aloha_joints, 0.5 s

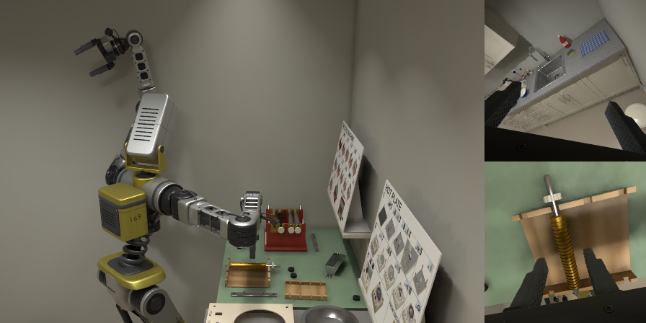R joints 91 94 -93 138 -91 89 89, 269 -336 945, 0 1 -100, -71 -70 0, 48. L joints 150 -9 12 43 14 104 120, -21 277 1624, -78 47 -42, 59 31 -75, 110. Torso joints 408. Base. Camera -906 -1544 1806, 65 70 -29, 73 -68 -1
[2.616, -0.158, 0.203, 0.749, 0.250, 1.815, 2.086, 1.00, 1.589, 1.648, -1.621, 2.406, -1.589, 1.548, 1.555, 0.43, 0.408, 0.000, 0.000, 0.000]

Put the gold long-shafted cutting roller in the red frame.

[2.616, -0.158, 0.203, 0.749, 0.250, 1.815, 2.086, 1.00, 1.488, 1.628, -1.699, 2.383, -1.715, 1.421, 1.561, 0.33, 0.408, 0.000, 0.000, 0.000]
